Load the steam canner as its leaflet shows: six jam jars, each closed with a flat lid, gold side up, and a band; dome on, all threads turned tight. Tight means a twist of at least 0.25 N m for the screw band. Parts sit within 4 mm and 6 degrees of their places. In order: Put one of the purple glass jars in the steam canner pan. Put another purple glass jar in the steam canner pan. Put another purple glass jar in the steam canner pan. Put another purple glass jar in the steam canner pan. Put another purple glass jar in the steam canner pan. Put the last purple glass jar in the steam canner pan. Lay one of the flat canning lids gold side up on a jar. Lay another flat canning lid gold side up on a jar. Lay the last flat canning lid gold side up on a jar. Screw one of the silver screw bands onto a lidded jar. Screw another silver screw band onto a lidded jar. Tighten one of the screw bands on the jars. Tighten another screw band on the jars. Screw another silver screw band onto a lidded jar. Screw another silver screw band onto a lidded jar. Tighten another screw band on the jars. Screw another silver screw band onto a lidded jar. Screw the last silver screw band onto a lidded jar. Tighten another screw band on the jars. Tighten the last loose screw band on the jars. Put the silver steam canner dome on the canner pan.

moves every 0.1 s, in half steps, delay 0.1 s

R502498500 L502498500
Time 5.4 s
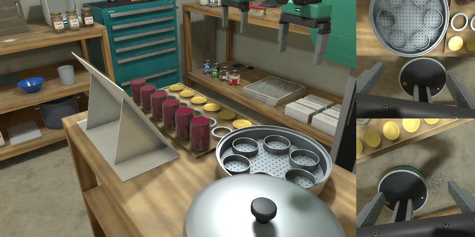C529 R545568536500600500459500591110e544526628 L568562434500600500459500591110e641522377

B503496505
B512487516
R500500502 B524476530
B533468540
B536464544
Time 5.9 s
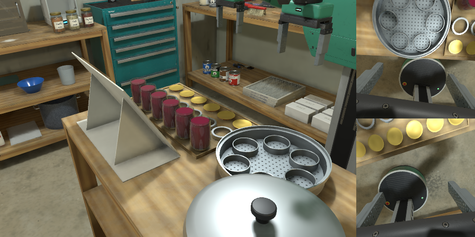C529 R538567531500600500454500589110e534526625 L566562431499600500454499589110e641522379

B533467541
B524475532
B512488517
hold
hold
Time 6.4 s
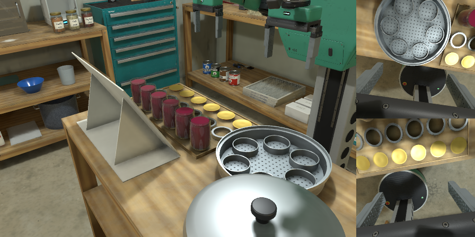C529 R520568524501600500445500583110e504526614 L559562427500600500445500583110e641522383

hold
hold
R492502499500502500469 L490500503500502498469
R487500494500506500500 L487502506500506500500
R469506482500516500500 L466518515500516500500
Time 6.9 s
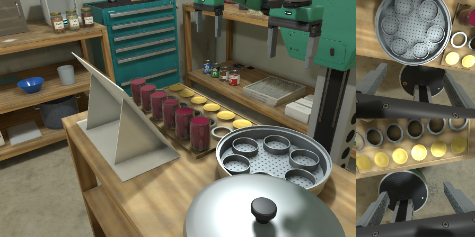C529 R520568523500600500446500584085e504526614 L559562427500600500446500584086e641522383

R444518471500526500500 L439540524500526500500
R418546458500536500500 L408566534500536500500
R401570453500542500500e482522458 L390584541498542500500e392536537
R394584447500546500500e481526450 L383592544498546500500e385538548
R394586447500546502500e480530444 L383592544500548502500
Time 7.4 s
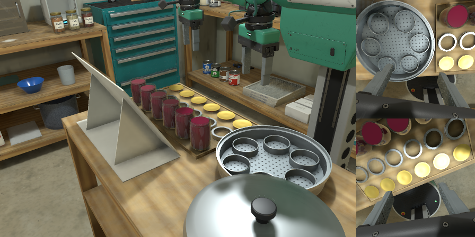C529 R501579513501600500472500596079e501530607 L538577435501600500472501596079e622527388

R396588449498546502500e482534440 L387592543500546502500
R400588449498544502500 L390592541500544502500
R413586455499538504500 L406588535498538502500
R433578465501530504500 L425580528499530504500
R461554479500520502500 L456558518501518504500
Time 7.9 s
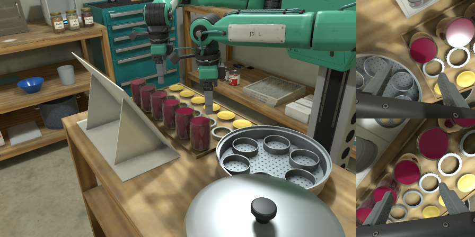C529 R478599501501600500506500600079e497538593 L512599444502600500507500600079e596540404

R485530490498510502500 L481530507500510502500e482518518
R497510496 L496510501e491506509
Le497500504
R502498500
hold
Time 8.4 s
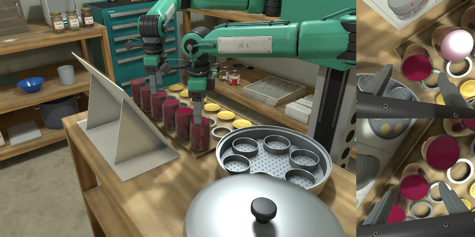C529 R472608499500600500515500599079e496542588 L506608447501600500516500599079e591545409

hold
hold
R504496499 L506496499
R506494497 L506496497
R506494497 L506496497
hold
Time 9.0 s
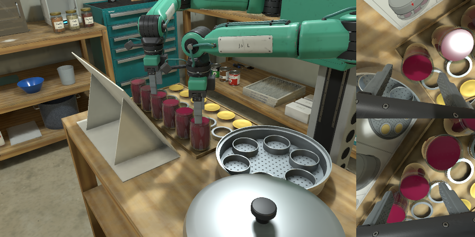C529 R472608498500600500515500599079e496542588 L506607447500600500516500599079e591545409

hold
R504506497 L501504504
R506514497 L499514508
R504530497 L499528508
R502540500 L501538504
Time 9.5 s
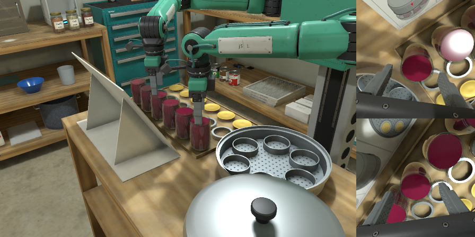C529 R473608498500600500515500599079e496542588 L506608447500600500516500599079e590545409

R502550500 L504546501
R504548499 L504544499
R504530499 L504526499
hold
L502498500
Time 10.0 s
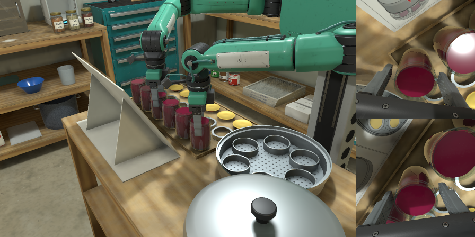C529 R473620498500600500515500599079e496547587 L505619448501600500516500599079e590551410

hold
R502498500 L502498500
hold
hold
R504498499500500500477 L504498499500500500477
hold
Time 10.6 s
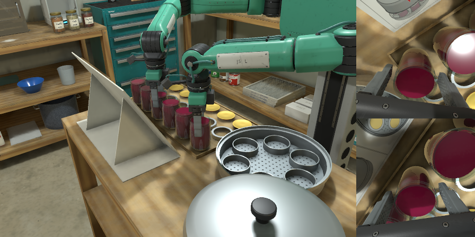C529 R473620498500600500515500599079e496548587 L505619448500600500516500599079e590551410

hold
hold
R502492500 L502494500
R502486500 L502488500500500502500
R502466500 L502470500
R504440499 L504444499
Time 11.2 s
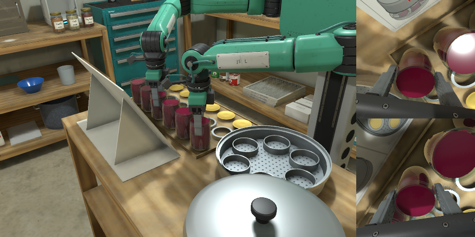C529 R473620498500600500515500599065e496547587 L505619448500600500516500599065e590551409

R504418499 L504432501e500462502
R504410501e501464494 L504432501
R502412502e503460496 L502448500
R502414500 L502468498
R505432495 L506488497
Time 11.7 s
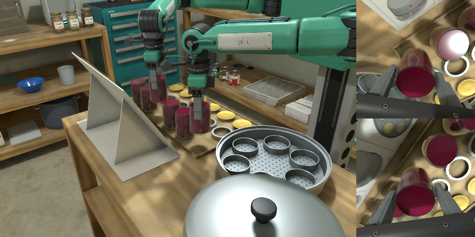C529 R473604498500600500515500599065e497539588 L505606448500600500516500599065e591543409

R509448491 L508490497
R519472477 L523494493
R534486453 L542496484
R551494427 L563496473
R562494407 L578496465
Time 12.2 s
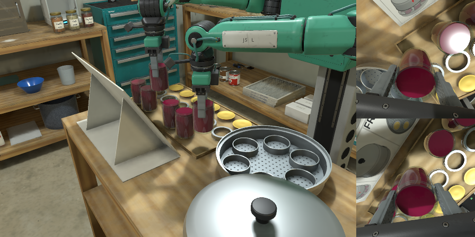C529 R476591493500600500516500599065e497535584 L509604446500600500516500599065e594542406

R569494398e507492400 L588496462
R573494395 L592494462
R571496396 L592494464
R571496396 L590496466502500498500e573498456
R571496396 L590496464e575496460
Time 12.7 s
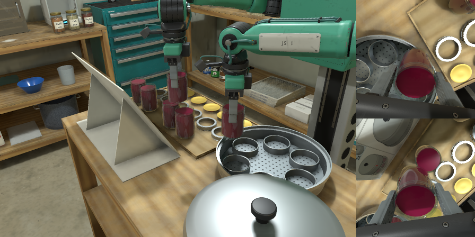C529 R492591467500600500516500599065e499533561 L530604437499600500516501599065e612542391

R573496397 L590496464e582498461
R571496398 L590496464e584502465
R571494398 L590496466e587502468
R571498398 L590496466e589506472
R569506398 L590494466e588504478
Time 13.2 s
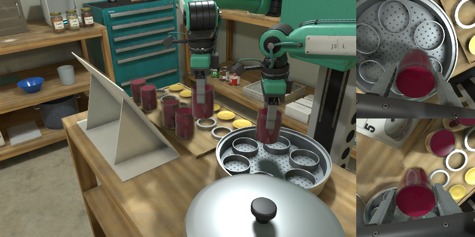C529 R509591442500600500516500599065e509534533 L551604428500600500516500599065e635542381

R564524407 L582494467e584506483
R556546420 L571496472e575504488
R541560442 L552504481e556508493
R522566469500500500500 L531514490e534510496
R507554489 L514522498e510514499
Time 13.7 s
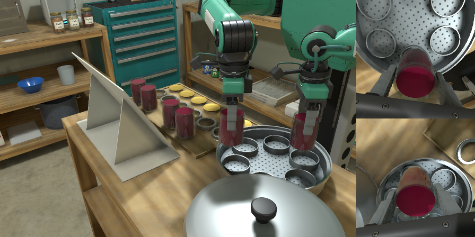C529 R526601416500600500515500599065e525540510 L573604418500600500516500599065e656543377

R500534500 L504520503e500508500
R501514504 L503514504
hold
hold
hold
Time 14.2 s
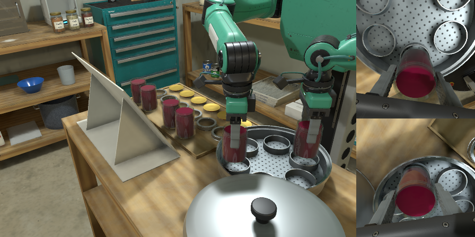C529 R527610414500600500515500599065e527546508 L575610417500600500516500599065e658545377

hold
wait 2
R499494508 L499494506
hold
L499494506
R501496504
